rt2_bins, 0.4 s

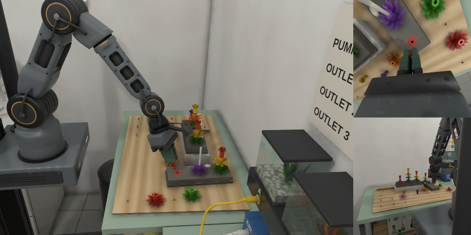R 485 -110 88, 31 -17 -93, -49 -87 0, 5. Base. Camera 386 -848 613, 14 88 -45, 99 -14 3

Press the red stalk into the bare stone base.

0 135 123 121 128 128 128 255 128 128 128
